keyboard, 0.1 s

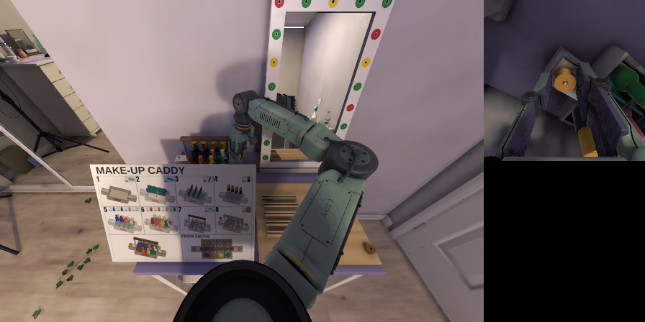R -14 483 540, -11 99 0, -80 -9 -59, 30. Base. Camera 554, 0 70 72, 100 0 0

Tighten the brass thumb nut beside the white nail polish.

> k1 e10 x14
